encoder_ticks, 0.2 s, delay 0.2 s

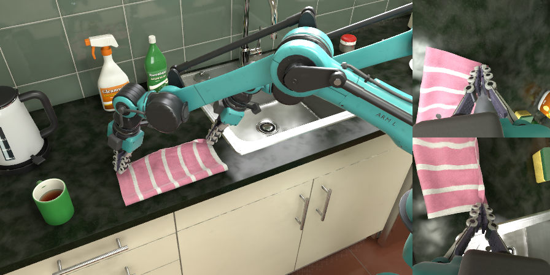R joints -48 72 118 0 63 -23, 589 452 950, 30 33 -90, 92 -35 17, 2. L joints 45 67 121 0 72 76, 592 733 949, 21 21 -95, 83 48 29, 2. Torso joints 280. Camera -224 806 1710, 70 -29 -65, -41 -91 -3
1497,2862,3396,2048,2767,1789,2,2556,2810,3421,2048,2869,2914,2,280

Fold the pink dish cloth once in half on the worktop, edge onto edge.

1502,2880,3401,2050,2762,1794,1,2552,2830,3426,2047,2864,2935,3,280
